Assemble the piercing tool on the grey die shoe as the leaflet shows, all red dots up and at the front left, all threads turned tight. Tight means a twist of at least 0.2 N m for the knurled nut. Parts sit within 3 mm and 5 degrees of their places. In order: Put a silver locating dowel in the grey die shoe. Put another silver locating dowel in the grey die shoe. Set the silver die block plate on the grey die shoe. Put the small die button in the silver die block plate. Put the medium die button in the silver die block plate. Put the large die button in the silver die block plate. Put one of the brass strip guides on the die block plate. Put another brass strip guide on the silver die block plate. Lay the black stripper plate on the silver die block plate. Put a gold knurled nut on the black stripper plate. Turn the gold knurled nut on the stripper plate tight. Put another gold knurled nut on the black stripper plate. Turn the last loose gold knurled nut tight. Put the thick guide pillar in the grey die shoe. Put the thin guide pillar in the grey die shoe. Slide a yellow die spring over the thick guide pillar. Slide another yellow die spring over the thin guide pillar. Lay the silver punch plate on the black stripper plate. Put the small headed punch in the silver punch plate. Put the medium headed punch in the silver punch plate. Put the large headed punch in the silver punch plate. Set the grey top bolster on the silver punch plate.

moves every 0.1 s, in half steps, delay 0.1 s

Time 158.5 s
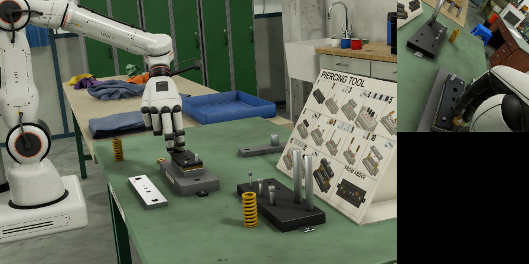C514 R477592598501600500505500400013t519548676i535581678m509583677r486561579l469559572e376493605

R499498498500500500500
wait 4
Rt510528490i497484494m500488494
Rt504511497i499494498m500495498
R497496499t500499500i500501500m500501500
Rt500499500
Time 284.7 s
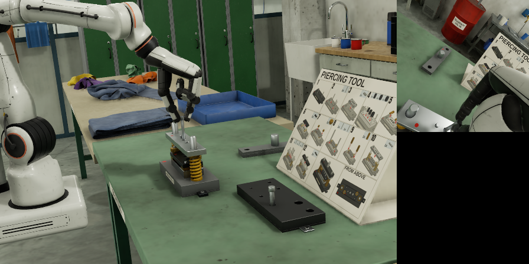C514 R485569586498600500598502520000t522550677i523578679m509564589r486561579l469560572e358494610

R500508500
R500510500
R498510501
R497508499
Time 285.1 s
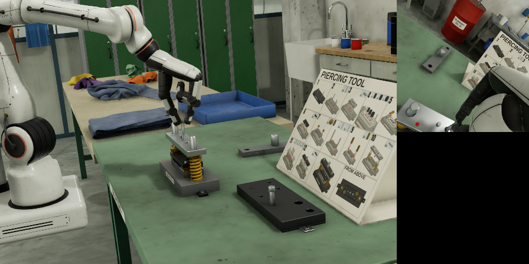C514 R485571586498600500598502520000t522550677i523578679m509564589r485561579l469560572e358494610

hold
hold
R500498500
hold
R500508500
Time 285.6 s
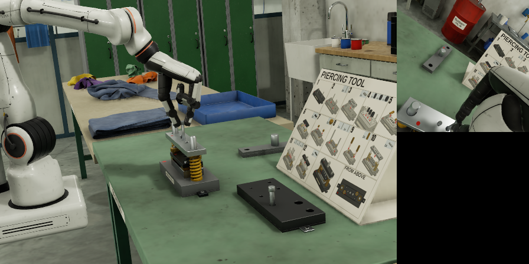C514 R485572586499600500598501520000t522550677i523578679m509564589r485561579l469560572e358494610

R500518500
R500528500
R500532500
R500528500
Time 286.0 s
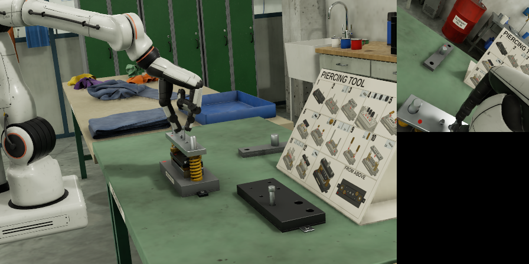C514 R485577586498600500598502520000t522550677i523578679m509564589r485561579l469560572e359494610

R500518500
R500508500
hold
R499500498
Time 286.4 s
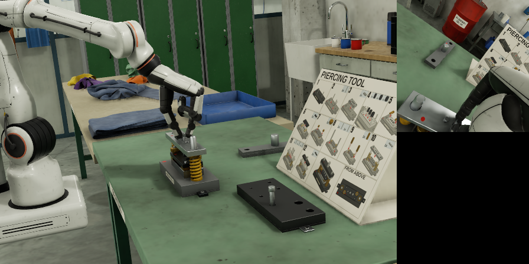C514 R485580586498600500598502520000t522550677i523578679m509564589r485561579l469560572e360494609

hold
Rt501509497i502491497
R500498500t500504499i500496499
R500496500t500499500i500501500
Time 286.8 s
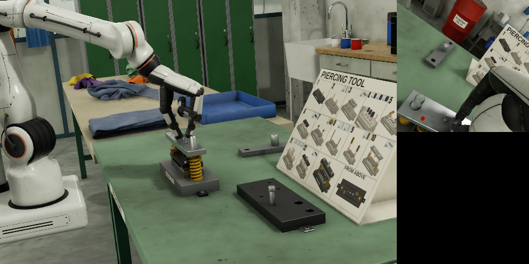C514 R485580586499600500598501520000t522550677i523578679m509564589r485561579l469560572e360494609

Rt500499500
R500496500t501498500i500501500
Rt501498500i500502500
R500496500t500496500i499505500m500500501r500500501l500500501
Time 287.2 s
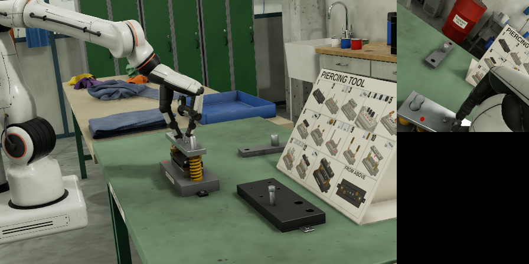C514 R485580586499600500598501520003t522547677i523580679m509564589r485561579l469560572e360494609

R500488500t499491500i498513500m500501505r500499502l500500504
R500476500t499487500i498517500m500498509r500497509l501497507
R503460493i499514499m499497511r500498506l502496508
R510446482t500495500i500507499m499498508r501496506l501497506
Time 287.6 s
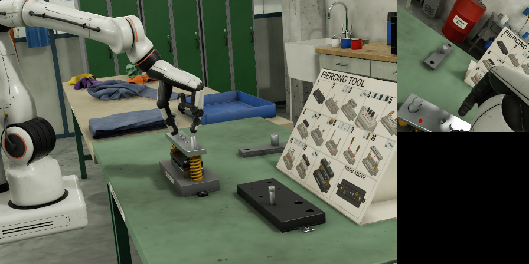C514 R486576586499600500598501520021t522536677i521594679m509563596r486558585l469558578e359494609

R527454459500502500500t500500499m500500503r501498505l500500502
R546474433500506500500t500501500m500500503l501500503
R558488417500506500500m500500503r500500503
R560490413500506500500r499501502
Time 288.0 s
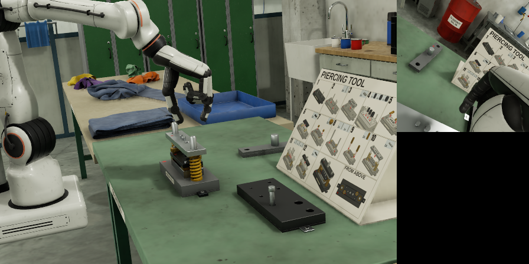C514 R493567575499600500598501518024t522535676i522598678m509562603r487556591l470556583e366493608

R558494414499506498500m500500502r499501502l500500501
R557500415499508498500
R557508415499508498500
R558514414498506497500
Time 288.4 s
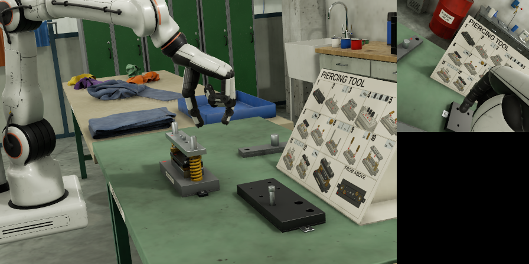C514 R506567556498600501599502513024t522535677i522599678m509561605r486557593l470556584e383494599

R557522415498506497500
R554528419498506497500
R553534422498506497500
R553538422498506497500
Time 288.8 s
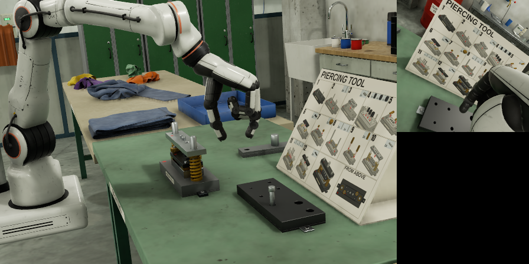C514 R518572537499600501600501509024t522535677i522599678m509561605r486557593l469556584e399498588

R552542423498506497500
R552544423498508497500
R542544438
R531546454498504497500
